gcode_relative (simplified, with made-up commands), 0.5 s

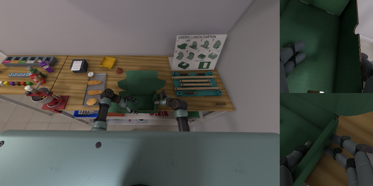R 454 -133 48, 55 40 -73, 59 -81 1, 22, tips 0 -31 144, 12 14 147, -12 2 146. L 379 36 38, -10 -76 -64, -95 -12 28, 81, tips 0 51 146, 12 -46 147, -12 -47 146. Base. Head 1 62. Camera 115 -1 760, 47 1 -88, 1 -100 0

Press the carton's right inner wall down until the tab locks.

T1 G91 G1 X-4.3 Y2.1 Z-0.8 A-0.1 B-0.3 C-2.5 S25.2
T1 M100 (thumb) 0.0 5.0 1.0
T1 M100 (index) 0.0 11.4 1.1
T1 M100 (middle) 0.0 17.7 2.6
T2 G91 G1 X0.0 Y0.0 Z0.0 A0.0 B0.0 C0.0 S80.6
